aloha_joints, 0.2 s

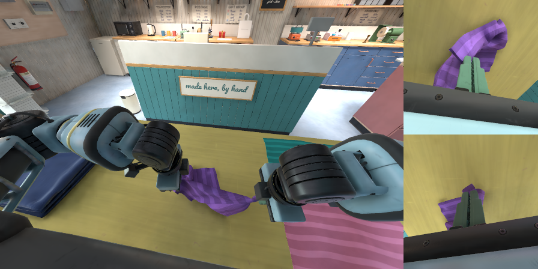R joints 104 39 -81 140 77 -100 1, 344 -133 987, 21 0 -98, -97 -13 -21, 2. L joints 105 37 -85 133 75 -95 14, 374 119 976, 21 -1 -98, 96 17 20, 2. Torso joints 449. Base. Head 9 43. Camera 171 12 1368, 72 11 -68, 15 -99 0
[1.835, 0.645, -1.477, 2.325, 1.313, -1.664, 0.253, 0.01, 1.807, 0.675, -1.413, 2.442, 1.340, -1.738, 0.022, 0.01, 0.449, 0.000, 0.000, 0.000, 0.149, 0.749]

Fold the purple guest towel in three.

[1.784, 0.645, -1.502, 2.285, 1.305, -1.637, 0.234, 0.00, 1.746, 0.681, -1.448, 2.402, 1.319, -1.705, -0.015, 0.00, 0.449, 0.000, 0.000, 0.000, 0.149, 0.749]
